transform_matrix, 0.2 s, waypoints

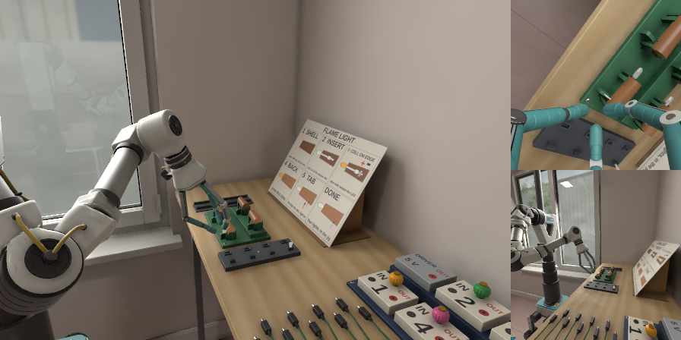R 539 -142 66, 42 2 -91, 90 14 42, 19, tips 0 -16 199, 14 8 199, -14 8 199. Base. Camera 348 -911 492, 34 88 -33, 94 -35 0
matrix: -0.135 0.896 0.424 0.539 0.990 0.137 0.025 -0.142 -0.036 0.423 -0.906 0.066; gripper: 0.019; thumb: 0.000 -0.016 0.199; index: 0.014 0.008 0.199; middle: -0.014 0.008 0.199
base: 0.000 0.000 0.000

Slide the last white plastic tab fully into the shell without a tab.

matrix: -0.392 0.781 0.486 0.556 0.898 0.439 0.019 -0.152 -0.199 0.444 -0.874 0.081; gripper: 0.020; thumb: 0.000 -0.017 0.199
